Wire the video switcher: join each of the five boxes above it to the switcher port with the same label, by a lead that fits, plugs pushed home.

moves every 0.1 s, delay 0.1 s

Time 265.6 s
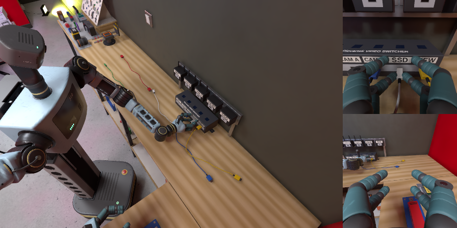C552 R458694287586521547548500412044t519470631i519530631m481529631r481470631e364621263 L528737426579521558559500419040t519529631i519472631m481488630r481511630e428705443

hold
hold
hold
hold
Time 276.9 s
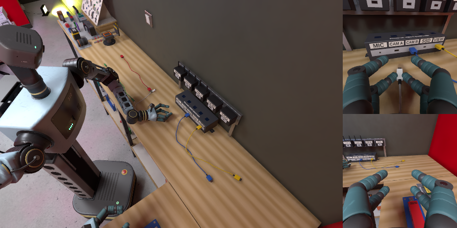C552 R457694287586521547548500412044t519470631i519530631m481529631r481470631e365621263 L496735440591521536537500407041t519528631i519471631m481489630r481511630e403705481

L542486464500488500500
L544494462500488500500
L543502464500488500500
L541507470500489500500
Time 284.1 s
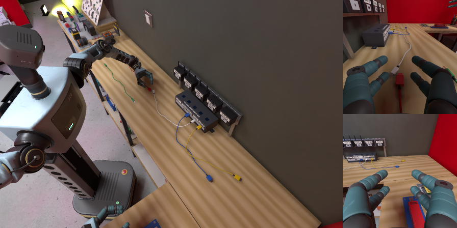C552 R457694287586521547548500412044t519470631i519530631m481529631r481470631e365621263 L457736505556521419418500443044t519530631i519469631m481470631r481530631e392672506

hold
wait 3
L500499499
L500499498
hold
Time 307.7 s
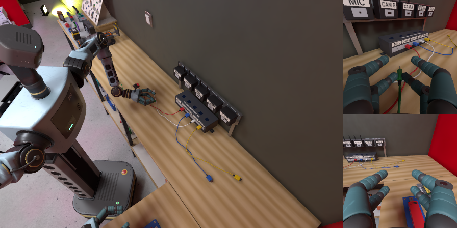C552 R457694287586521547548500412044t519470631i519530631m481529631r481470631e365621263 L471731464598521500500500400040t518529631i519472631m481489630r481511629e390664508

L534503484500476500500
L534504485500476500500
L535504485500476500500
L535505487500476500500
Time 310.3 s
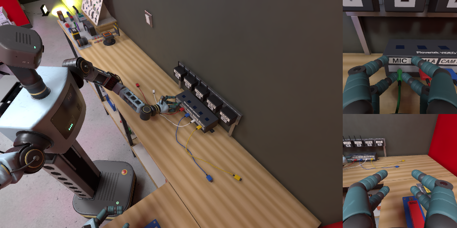C552 R457694286586521547548500412044t519470631i519530631m481529631r481470631e365621263 L505736461579522558559500419040t518529631i519472631m481489629r481510629e405707477

hold
hold
hold
L501500502t500495500i500505500m500504499r500497499
L499499501t500496499i500506499m500502500r500499500
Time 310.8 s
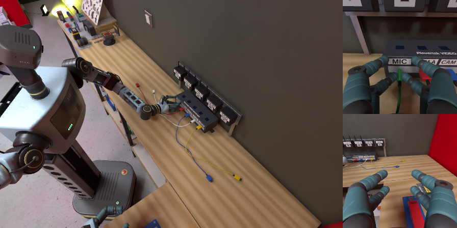C552 R457694286586521547548500412044t519470631i519530631m481529631r481470631e365621263 L505736461579523558559500419040t518529631i519472631m481489629r481510629e405707477

L498499500t500482495i500527490m500522489r500478489
Lt500470486i500545473m500540469r500460470
Lt500464477i500549457m500548449r500453450
Lt500508505i500486508m500492501r500509502
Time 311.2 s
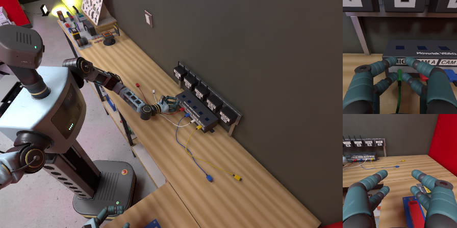C552 R458694287586521547548500412044t519470631i519530631m481529631r481470631e365621263 L505736462579522558559500420000t518509625i519499621m481493628r481506628e405706478

L495506498i500481510m500484504r500517505
L492506496500500500500t500509506
L490505494m500489503r500512503e497501501
L489502493501500499500m500496501r500504501
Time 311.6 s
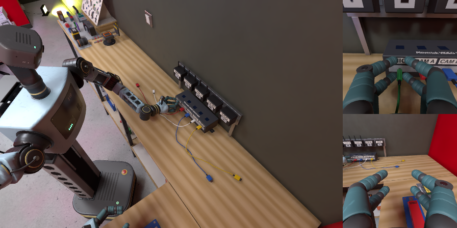C552 R457694286586521547548500412044t519470631i519530631m481529631r481470631e365621263 L504736461579522558559500419015t518517630i519486629m481484630r481516630e404707477

L491500495i500498501m500499500r500501500
Lm500501500r500499500
L498500500i500500501m500502500r500498500
hold
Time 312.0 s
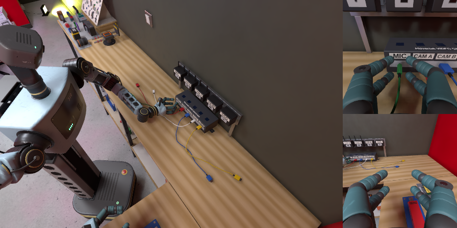C552 R457694286586521547548500412044t519470631i519530631m481529631r481470631e365621263 L501737459579521558559500419021t518519631i519481631m481481631r481519631e403707477

Lm500501500
hold
hold
Lt500494500i500506500m500505500r500494500
hold
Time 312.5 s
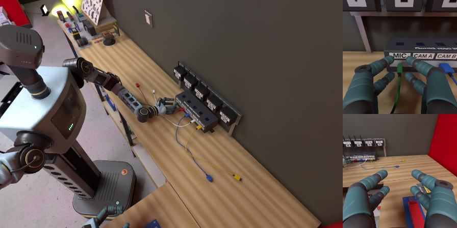C552 R457694286586521547548500412044t519470631i519530631m481529631r481470631e365621263 L501737459579521558559500419020t518518631i519482631m481482631r481518631e403707477

L499500500500501500500t500494500i500506500m500505500r500494500
Lt500495500i500505500m500505500r500495500
Lt500489495i500516493m500516493r500484493
Lt500498500i500502500m500503500r500498500
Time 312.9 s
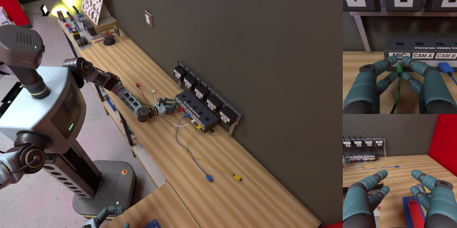C552 R457694286586521547548500412044t519470631i519530631m481529631r481470631e365621263 L501737459579521557559500419005t518510631i519489631m481488631r481510631e403707477

hold
L501500502
L503500504
L505500505m500502500
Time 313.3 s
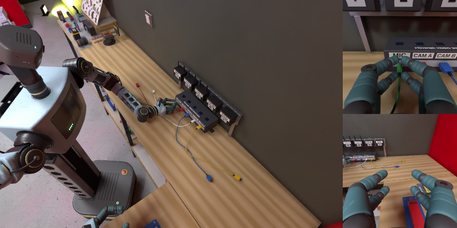C552 R457694286586521547548500412044t519470631i519530631m481529631r481470631e365621263 L502737459579521557559500419002t518509631i519491631m481489631r481510631e403707478

L505499505
L506499506
L508500507
L509500508m500502500
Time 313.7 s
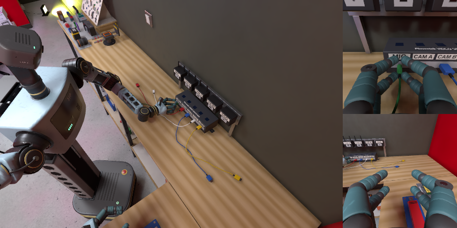C552 R457694286586521547548500412044t519470631i519530631m481529631r481470631e365621263 L503737459579521557558500419003t518510631i519490631m481490631r481510631e404707478

L509501508
L509500508500500499500
L511500509r500499500
L509501508m500505499r500497499
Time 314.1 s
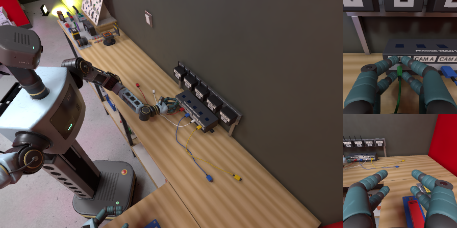C552 R457694286586521547548500412044t519470631i519530631m481529631r481470631e365621263 L505737461579521557559500419003t518510631i519490631m481488632r481512632e405707478

Lm500505498
Lm500506498r500496499
L501500502m500507497r500496498
Lm500507497r500495498
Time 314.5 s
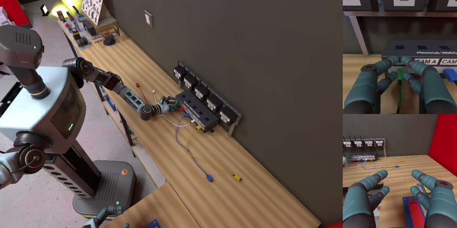C552 R457694286586521547548500412044t519470631i519530631m481529631r481470631e365621263 L506737462579520557558500419002t518509631i519491631m481488632r481512632e405706478

Lm500508497
L499500501t501513499i500487499m500495497r500507498
L496500499t501526499i500475499m500484497r500519498
L493500496t500527498i500473498m500481497r500521498
L490499494t500512499i500486499m500486500r500513500
L486495492t500500501i500498500m500493501
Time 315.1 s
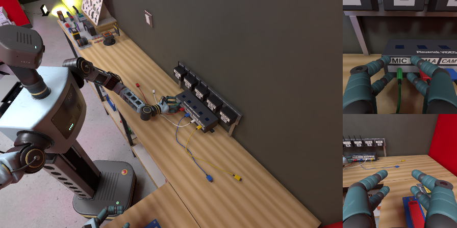C552 R458694287586521547548500412044t519470631i519530631m481529631r481470631e365621263 L505737461579521557558500419050t519534630i519468630m481474629r481529630e404707478

L482489488t500495501i500503501m500498502r500500501
L478483486500502500500i500503501
L476479486500507500500e489491517
L477478490500513500500
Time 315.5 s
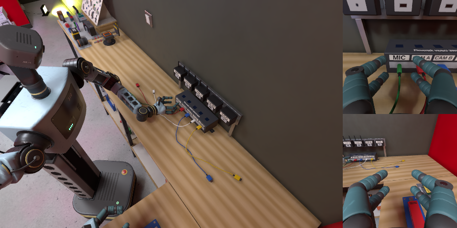C552 R457694286586521547548500412044t519470631i519530631m481529631r481470631e365621263 L499733457580521556557500418045t519531631i519469631m481470631r481530631e401706480

L479479496500518499500
L480481502500521499500
L480482506500522500500
L481482508500523500500
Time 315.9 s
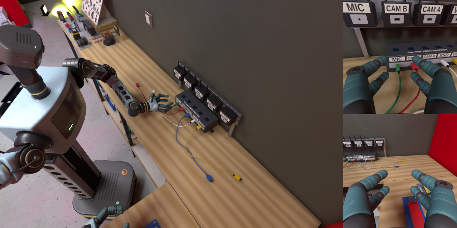C552 R457694287586521547548500413044t519470631i519530631m481529631r481470631e365621263 L492726455590520538539500408044t519530631i519470631m481470631r481530631e395695494

L481482509500523500500
L482483510500523500500
L482484510500523500500
L482484511500523500500
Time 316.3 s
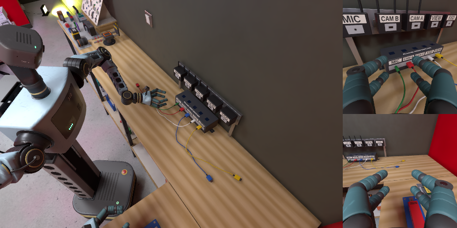C552 R457694287586521547548500413044t519470631i519530631m481529631r481470631e365621263 L486720457597520512512500401044t519530631i519470631m481470631r481530631e392671506

L482484511500523500500
L483484512500523500500
L483485512500523500500
L484485513500523500500
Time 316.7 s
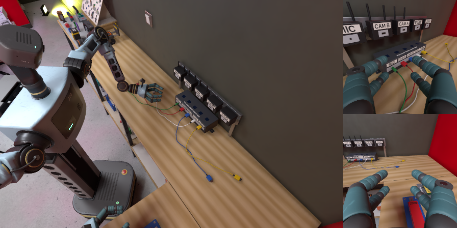C552 R457694287586521547548500412044t519470631i519530631m481529631r481470631e365621263 L480715460597520485485500401044t519530631i519470631m481470631r481530631e395644508

L483485514500523500500
L483484514500523500500
L483484514500523500500
L483484513500521500500
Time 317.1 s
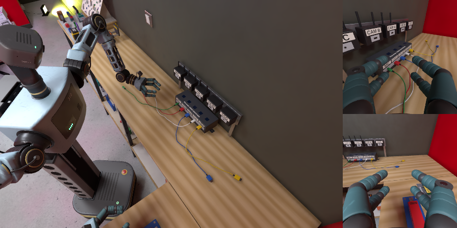C552 R457694287586521547548500412044t519470631i519530631m481529631r481470631e365621263 L474709464589521459458500409044t519530631i519470631m481470631r481530631e397628504

L483484512500516500500
L486487509500510500500
L491491505
hold
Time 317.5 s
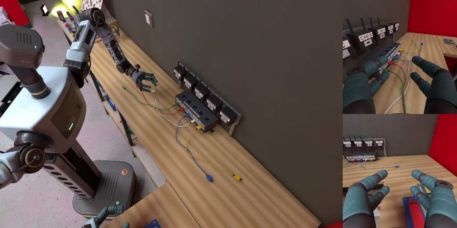C552 R457694287586521547548500412044t519470631i519530631m481529631r481470631e365621263 L468705467580521444443499418044t519530631i519470631m481470631r481530631e398621500

L498498501500501499500
hold
hold
hold
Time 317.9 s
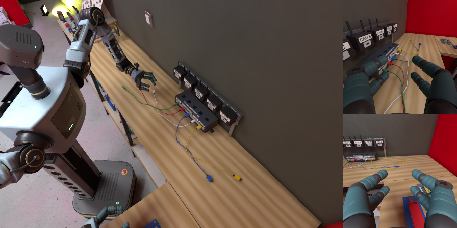C552 R457694287586521547548500412044t519470631i519530631m481529631r481470631e365621263 L468704467579521443442500419044t519530631i519470631m481470631r481530631e398621500

B500500504
B500500511
B500500518
B500500526
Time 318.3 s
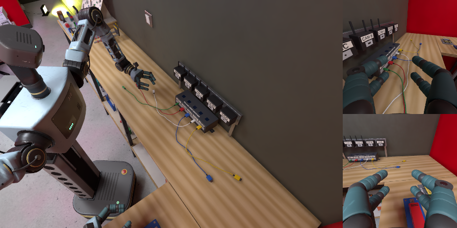C552 R460694289584521550551500414044t519470631i519530631m481529631r481470631e368621263 L465704470581521445444500417044t519530631i519470631m481470631r481530631e395621501

B500501533
B500501540
B500501546
L499500500 B500500553
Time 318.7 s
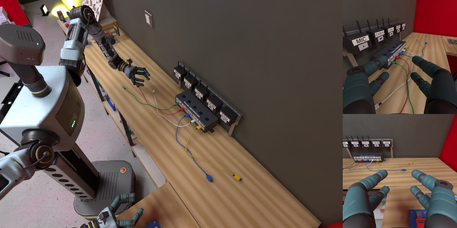C552 R470694302578521559561500421044t519470631i519530631m481529631r481470631e382621265 L454704482587521455454500411044t519530631i519470631m481470631r481530631e381621504

B500501559
B500501564
B501501568
B501501573
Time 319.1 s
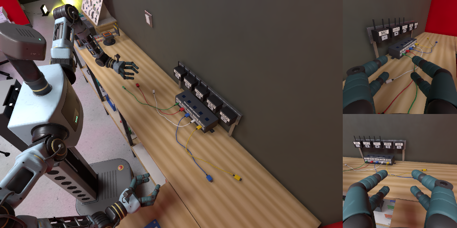C552 R484694324565521573575500434044t519470631i519530631m481529631r481470631e404621271 L434704498594521473472500404044t519530631i519470631m481470631r481530631e357621505

B500501576
B500501579
B500501581
B500501583
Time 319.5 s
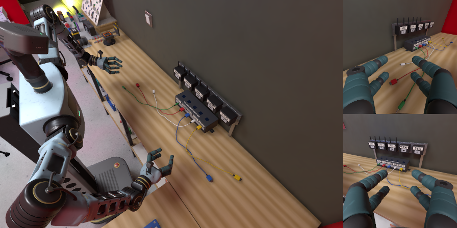C552 R495694355546521586588500453044t519470631i519530631m481529631r481470631e430621284 L405704512598521496496500400044t519530631i519470631m481470631r481530631e328621501

B500501583
B500501583
B500501583
B500501582
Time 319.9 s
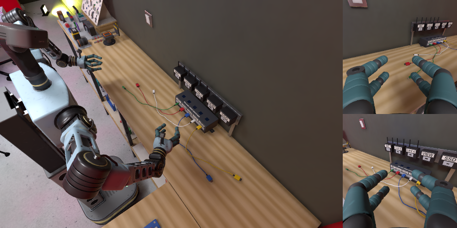C552 R498694389523521595597500477044t519470631i519530631m481529631r481470631e453621304 L371704518596521520521500402044t519530631i519470631m481470631r481530631e300621489

B501501580
B501501577
B500501573
B500501569
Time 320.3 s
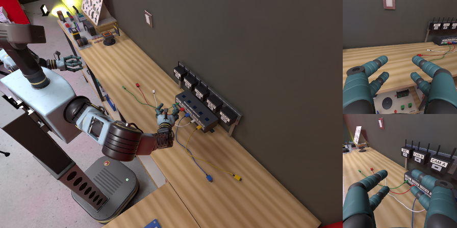C552 R493694417502521598600500498044t519470631i519530631m481529631r481470631e466621322 L343704517589521540541500409044t519530631i519470631m481470631r481530631e282621476

B500501565
B500501560
B500501554
B500501547
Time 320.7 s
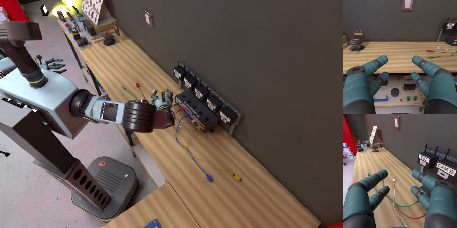C552 R483694444482521596598500519044t519470631i519530631m481529631r481470631e477621348 L315704510579521558559500419044t519530631i519470631m481470631r481530631e262621454

B500501541
B500500535
B500500528
B500500520
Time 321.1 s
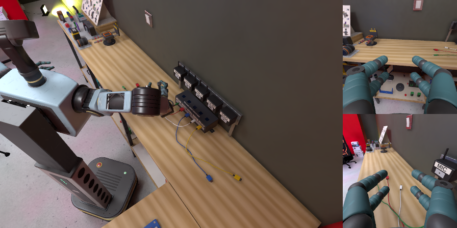C552 R476694457471521594596500529044t519470631i519530631m481529631r481470631e480621361 L301704504572521566567500426044t519530631i519470631m481470631r481530631e255621443

B500500512
hold
hold
hold
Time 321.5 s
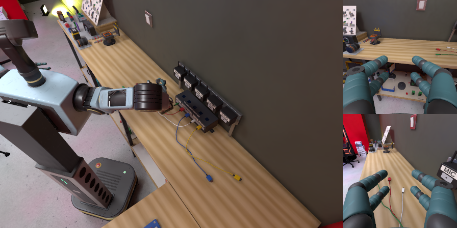C552 R474694459469521593595500531044t519470631i519530631m481529631r481470631e481621364 L299704503571521568569500428044t519530631i519470631m481470631r481530631e254621441

R500500499500500499500
R502501498500500496500
R506503497500499490500
R511506496501498482500
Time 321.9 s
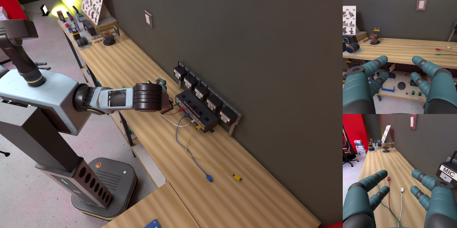C552 R475694459470522593595495531044t519470631i519530631m481529631r481470631e480621363 L299704503571521567569500428044t519530631i519470631m481470631r481530631e254621441

R517509494501496474500
R523512492501495465500
R530514490500494457500
R536516487499491449500
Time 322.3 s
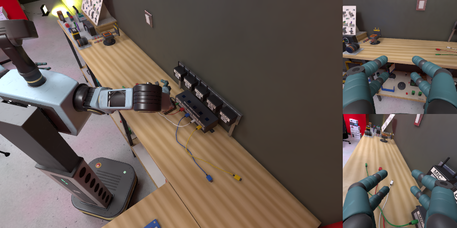C552 R483699457475531592584460536044t519470631i519530631m481529631r481470631e480621362 L299704503571521567569500428044t519530631i519470631m481470631r481530631e254621441

R544516484497489443500
R550517480494486437500
R556515476492484432500e495499492
R562514471488481428500e495499492
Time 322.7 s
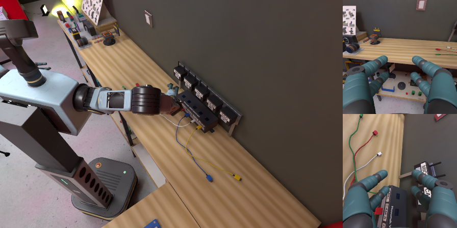C552 R500705451491547588531418548044t519470631i519530631m481529631r481470631e479621360 L299704503571521567569500428044t519530631i519470631m481470631r481530631e254621441

R567511466484478426500e495499491
R571507461479475425500e495500491
R574504454473473426500e494500490
R575502446466473427500e494500491
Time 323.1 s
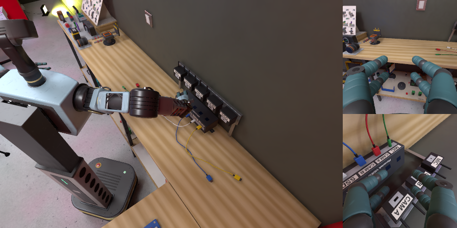C552 R521708441513560579455433559044t519470631i519530631m481529631r481470631e478621357 L299704503571521567569500428044t519530631i519470631m481470631r481530631e254621441

R574503433456474431500e493497492
R570506415445477437500
R562507393432482445500e492488500
R551500375422486454500e492483505
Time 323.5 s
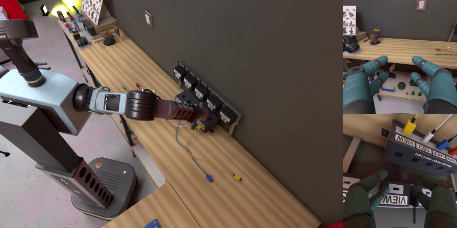C552 R551711411552572546416533544044t519470631i519530631m481529631r481470631e475620354 L299704503571521567569500428044t519530631i519470631m481470631r481530631e254621441

R537487365414490464500e492480510
R523471366412493474500e493480512
R510459376414496483500e495482514
R498456392419498492500e499487515
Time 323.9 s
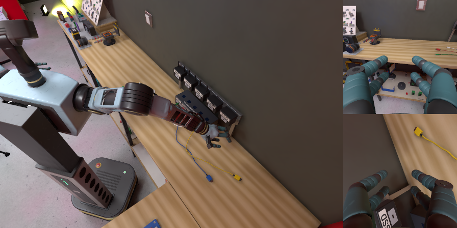C552 R562704365578560483438574474044t519470631i519530631m481529631r481470631e472613357 L299704503571521567569500428044t519530631i519470631m481470631r481530631e254621441

R487464410425499499500e504494515
R479480428433498505500e511503515
R474498446444497509500e516511513
R474511461455496510500e518515511
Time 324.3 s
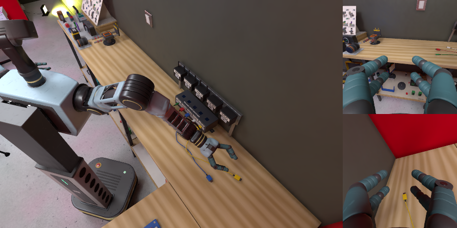C552 R559695339580534450440536429044t519470631i519530631m481529631r481470631e473612361 L299704503571521567569500428044t519530631i519470631m481470631r481530631e254621441

R477515474468496509500e515516508
R484513485480497507500e511512505
R491507493490498504500
hold
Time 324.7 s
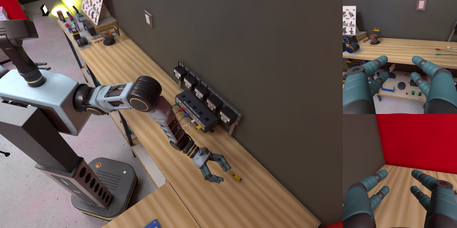C552 R552699330580521444442501418044t519470631i519530631m481529631r481470631e478617364 L299704503571521567569500428044t519530631i519470631m481470631r481530631e254621441

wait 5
R500500500
hold
hold
R507508505
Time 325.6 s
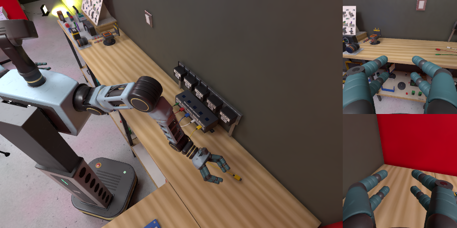C552 R552699330580521443442500418044t519470631i519530631m481529631r481470631e478617364 L299704503571521567569500428044t519530631i519470631m481470631r481530631e254621441

R515517510
R525528516
R532536520
R537541523
